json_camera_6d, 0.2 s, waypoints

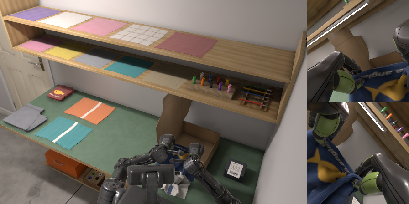R 229 284 1440, 25 42 87, 13 -91 40, 1, tips 16 41 124, 21 58 126, 4 58 126, -12 52 122, -28 54 109. L 111 244 1485, 27 42 87, -12 91 -40, 4, tips 18 -40 123, 21 -59 125, 4 -59 125, -13 -54 121, -28 -55 109. Base. Camera 1384, 0 -82 -58
{"right": {"position": [0.229, 0.284, 1.440], "rotation": [-0.960, -0.009, 0.281, 0.127, -0.906, 0.404], "gripper": 0.001, "thumb": [0.016, 0.041, 0.124], "index": [0.021, 0.058, 0.126], "middle": [0.004, 0.058, 0.126], "ring": [-0.012, 0.052, 0.122], "little": [-0.028, 0.054, 0.109]}, "left": {"position": [0.111, 0.244, 1.485], "rotation": [0.954, -0.004, -0.298, -0.122, 0.907, -0.402], "gripper": 0.004, "thumb": [0.018, -0.040, 0.123], "index": [0.021, -0.059, 0.125], "middle": [0.004, -0.059, 0.125], "ring": [-0.013, -0.054, 0.121], "little": [-0.028, -0.055, 0.109]}, "base": [0.000, 0.000, 0.000]}

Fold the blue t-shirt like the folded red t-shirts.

{"right": {"position": [0.226, 0.290, 1.434], "rotation": [-0.958, -0.020, 0.286, 0.142, -0.901, 0.411], "gripper": 0.000, "thumb": [0.017, 0.055, 0.118], "index": [0.021, 0.047, 0.122], "middle": [0.004, 0.052, 0.124], "ring": [-0.012, 0.051, 0.122], "little": [-0.028, 0.053, 0.109]}, "left": {"position": [0.105, 0.250, 1.480], "rotation": [0.955, 0.005, -0.296, -0.130, 0.906, -0.403], "gripper": 0.000, "thumb": [0.017, -0.052, 0.118], "index": [0.020, -0.050, 0.122], "middle": [0.005, -0.055, 0.123], "ring": [-0.013, -0.054, 0.122], "little": [-0.028, -0.055, 0.109]}, "base": [0.000, 0.000, 0.000]}
